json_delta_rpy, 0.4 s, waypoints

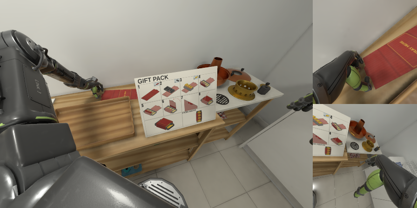R 390 -260 285, 0 0 -100, 100 0 0, 96, tips 15 -12 123, 21 106 124, 4 106 125, -13 107 122, -28 104 102. L 461 625 11, 7 -16 -99, -90 -43 1, 29, tips 16 -16 107, 16 -77 107, 6 -43 74, -10 -40 66, -22 -39 59. Base. Head 23 46. Camera 95 33 515, 63 27 -73, 40 -92 0

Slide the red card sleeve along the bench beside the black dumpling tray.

{"right": {"position": {"x": 0.3, "y": -0.2, "z": -0.2}, "thumb": {"thumb_x": 0.0, "thumb_y": 0.1, "thumb_z": 0.0}}, "left": {"position": {"x": -4.7, "y": 0.4, "z": -8.6}, "rotation": {"roll": -0.1, "pitch": 0.2, "yaw": 2.9}, "grip": 0.31, "thumb": {"thumb_x": -0.1, "thumb_y": 0.1, "thumb_z": -0.1}, "middle": {"middle_x": 0.0, "middle_y": 0.0, "middle_z": 0.1}, "ring": {"ring_x": 0.0, "ring_y": -0.1, "ring_z": 0.0}, "little": {"little_x": 0.1, "little_y": 0.0, "little_z": 0.0}}}
